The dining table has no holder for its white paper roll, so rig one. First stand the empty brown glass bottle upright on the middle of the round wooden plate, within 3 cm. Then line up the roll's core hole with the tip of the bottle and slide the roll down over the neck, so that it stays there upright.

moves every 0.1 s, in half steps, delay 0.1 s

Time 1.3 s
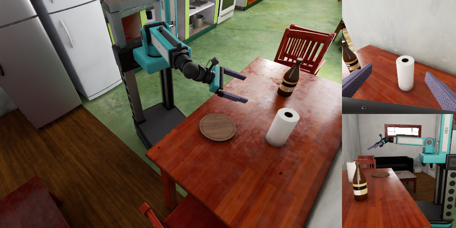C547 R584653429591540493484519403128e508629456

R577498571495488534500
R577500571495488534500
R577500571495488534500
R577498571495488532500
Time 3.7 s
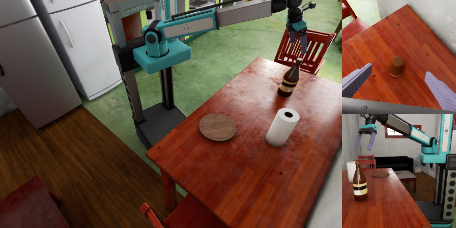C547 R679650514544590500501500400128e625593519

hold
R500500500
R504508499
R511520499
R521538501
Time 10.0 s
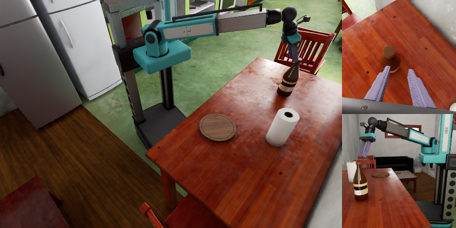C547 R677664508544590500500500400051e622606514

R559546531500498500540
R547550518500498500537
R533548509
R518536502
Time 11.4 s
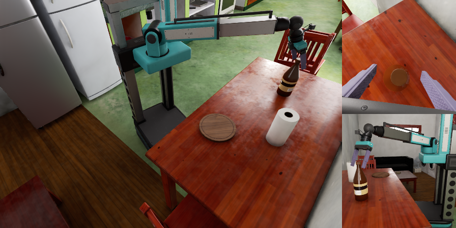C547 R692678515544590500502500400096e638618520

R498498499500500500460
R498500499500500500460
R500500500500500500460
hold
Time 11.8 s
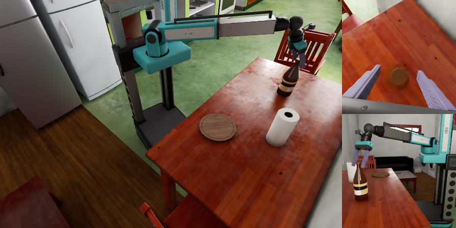C547 R692678515544590500502500400077e637617520

R500500500500500500460
R500500500500500500460
R500500500500500500460
R500500500500500500460
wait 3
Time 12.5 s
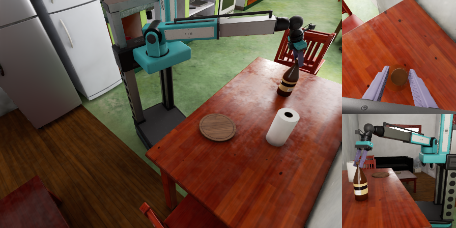C547 R692678515544590500502500400048e637618520

R500500500500500500461
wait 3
R500488500
R497474497
R488450492
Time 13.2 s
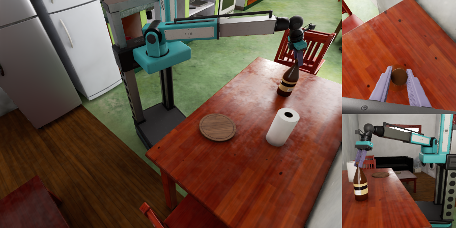C547 R692678515543590500502500400033e637617520

R474436485
R447438471501500498500
R424454457501502498500
R410474448
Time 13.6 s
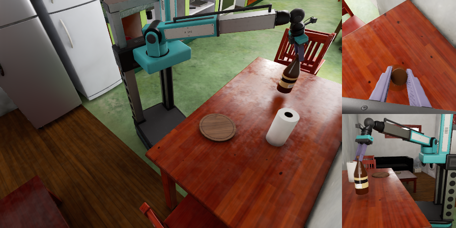C547 R688668513543590500502500400033e632608517

R406488447500502500500
R406496447500504500500
R406496447499506502500
R406494447499506502500
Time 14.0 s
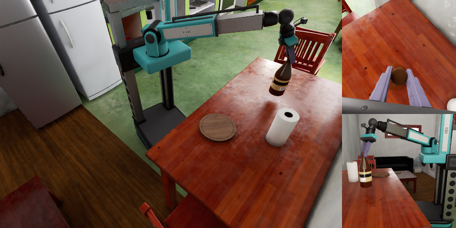C547 R669664502544590500500500400033e613606508

R406494447500504500500
R406496447500506500500
R404496446500506500500
R406496447500506500500
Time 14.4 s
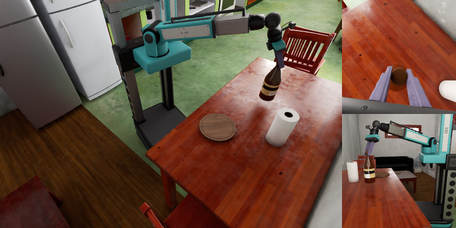C547 R647663488544590498495500400033e594606500

R406496447500506500500
R407496445497506501500
R407496445497506501500
R406496447500506500500
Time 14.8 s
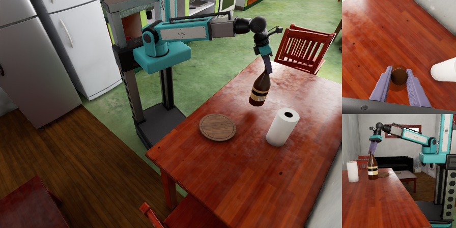C547 R627663477544590496491500400033e575606492

R406496447500506500500
R406494447499506502500
R406494447499506502500
R406496447500506500500
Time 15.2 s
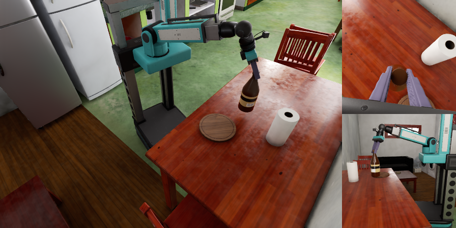C547 R607663465543590494487500401033e558606484

R407496445498506499500
R406496447
R406496447499504502500
R406496447500504500500
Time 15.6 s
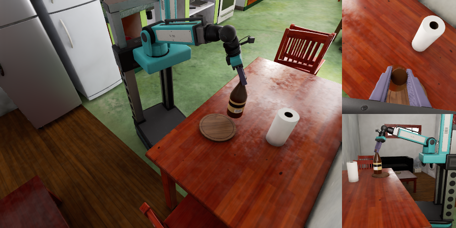C547 R587663453543590492483500401033e541607477

R408500447500504500500
R420510456
R437520463
R461522478
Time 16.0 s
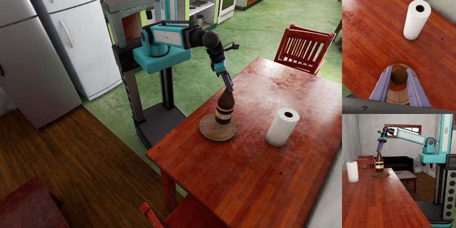C547 R568664442544590492481500402033e525608468

R482520492
R494510498
R498502499
R500496500
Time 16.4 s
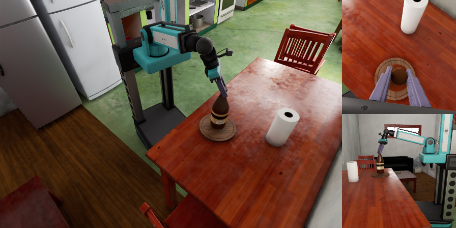C547 R563669439543590492481500402033e521611466

hold
hold
hold
R499502502
R499508502
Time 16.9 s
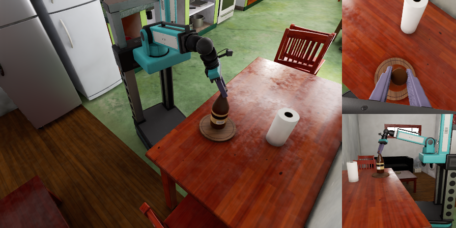C547 R563669439543590492481500402033e521611466

R498514499
R498514499
R498512499
R500506500
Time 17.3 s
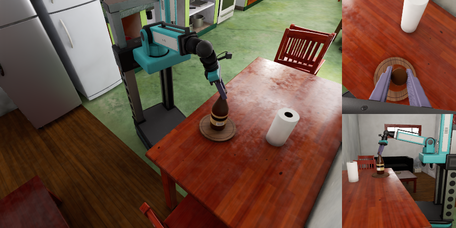C547 R563672439543590492481500402033e521614466

R500502500
hold
hold
R499500502500500500540
R499500502500500500540
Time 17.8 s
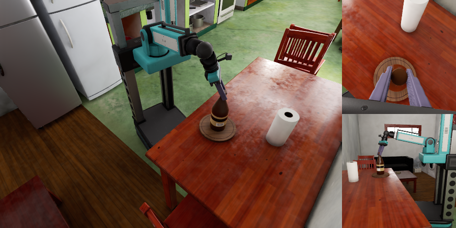C547 R563673439543590492481500402033e521615466

R500500500500500500540
R500500500500500500540
hold
hold
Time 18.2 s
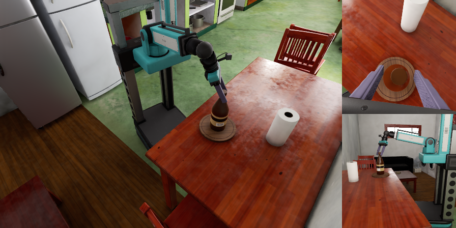C547 R563673439543590491481500402073e521615466

hold
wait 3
R510500497500500500540
R522500493500502500540
R541504487500504500532
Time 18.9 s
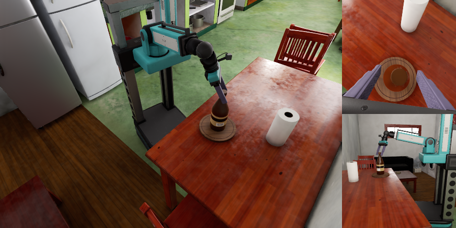C547 R563673439543590491481500402096e521615466

R559506482500504500500
R578508476500506500500
R590508472500508500500
R597508470500512500500
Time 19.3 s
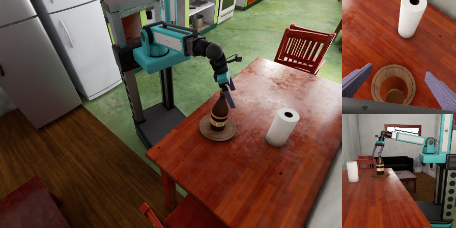C547 R575675435543590490478500403128e532616463

R597508470500514500500
R597510470500512500500
R595510469499512497500
R595510469499514497500
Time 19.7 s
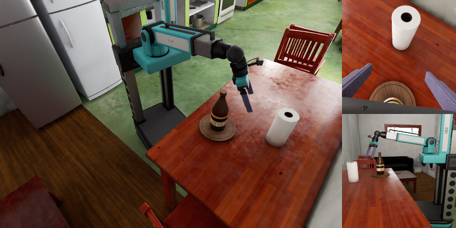C547 R594676430541590487470500405128e552617457

R595510471500514500500
R596512472500512500500
R595514471499510497500
R581514475499506497500
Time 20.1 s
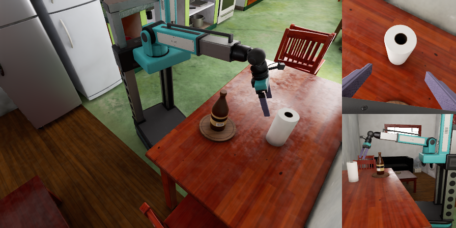C547 R617679423539590483460500408128e572619452

R567512479498504499500
R547510487500504500500
R528506493
R512502496
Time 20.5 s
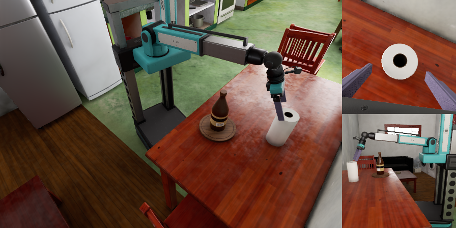C547 R632682418539590481456500410128e586621449

hold
hold
hold
R503508499
R508518496
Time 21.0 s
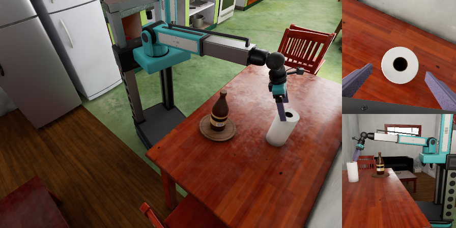C547 R633682418539590481456500410128e588622448

R513532492
R518542489
R523552489
R524556487
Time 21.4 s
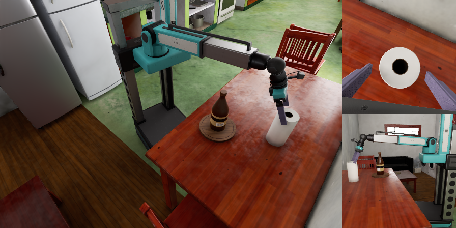C547 R636689416539590481456500410128e590627447

R521550488
R518542491
R513530494
R508520496
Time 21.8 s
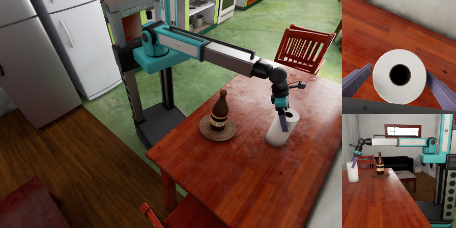C547 R640699414539590481456500410128e595636444

hold
R502502501
hold
hold
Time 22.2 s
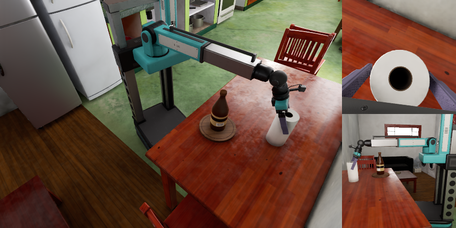C547 R641702413539590481456500410128e596639444

R498500499500500500467
hold
hold
hold
hold
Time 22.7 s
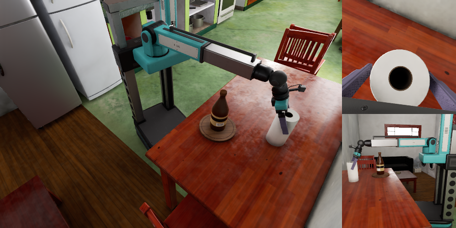C547 R641702413539590481456500410119e596639444

hold
hold
hold
R500488500
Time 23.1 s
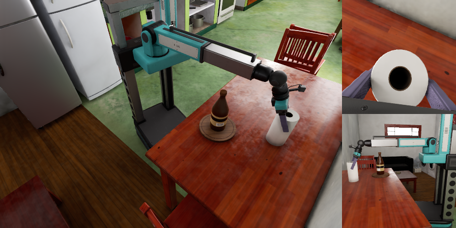C547 R641702413539590481456500410095e596639444

R497472501
R490448503
R479430505
R465414509500502500500
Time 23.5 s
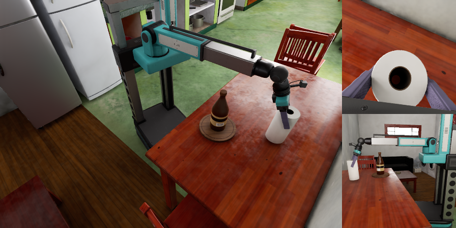C547 R641697414539590481456500410095e595634444

R453408513
R445406517501504503500
R441408518
R438410519501504503500
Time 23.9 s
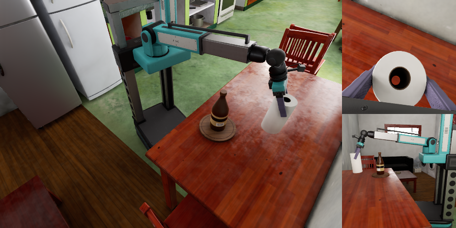C547 R630675417538590480454500411095e587617447

R437412518503506503500
R437412518503506503500
R435412518501506503500
R434412520501506504500
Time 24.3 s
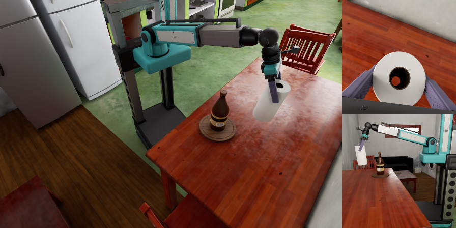C547 R616656421536591480451500413095e576600451

R434414520502506505500
R431418521503506503500
R425424521503506503500
R418432524501506503500
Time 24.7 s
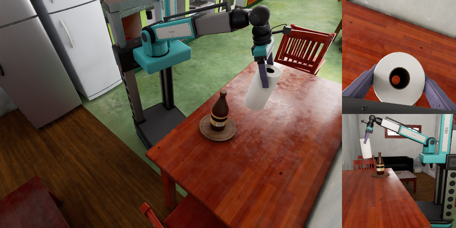C547 R601638425533592480447500415095e564584456

R412444527501504503500
R404460528501504503500
R401474529501504503500
R408488527501502503500
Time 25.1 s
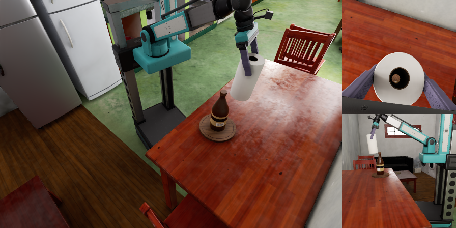C547 R584628430531593479444500417095e549574462

R419498525
R444502516501500503500
R465502509
R487504502
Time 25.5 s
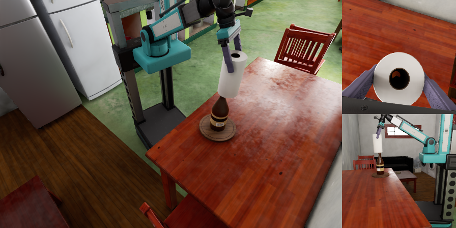C547 R567626436530593480443500418095e534574467

R496502501
R500502500
hold
hold
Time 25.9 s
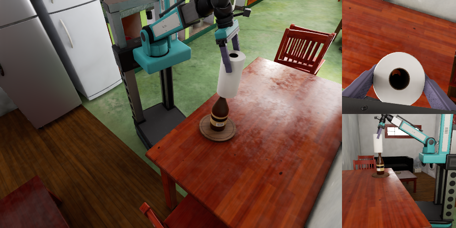C547 R565627436530593480443500418095e532574468

hold
R500494500500500500497
R500488500501500503500
R500484500502500505500
R500486500506500508497
